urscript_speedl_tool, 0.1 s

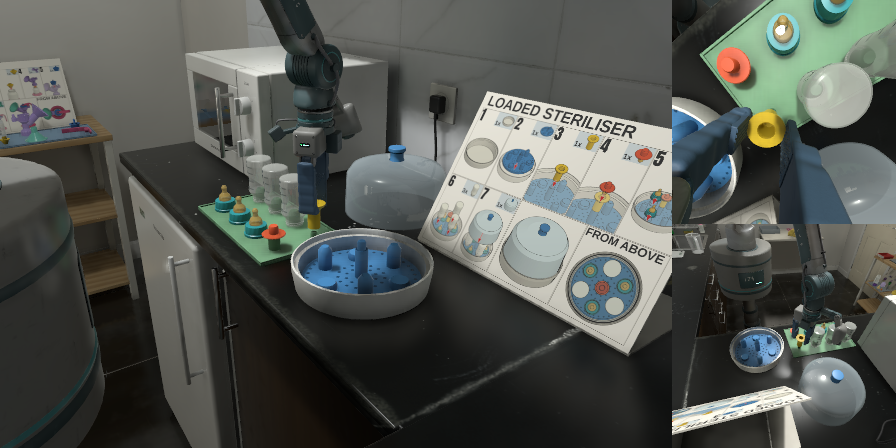R -37 385 965, 0 100 0, 28 0 96, 40. Camera 458, 0 41 91, 100 1 0

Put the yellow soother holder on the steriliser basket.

speedl(in_tool([-0.102, -0.113, -0.149, 0.00, 0.00, 0.00]), a=5)
rq_move(162)
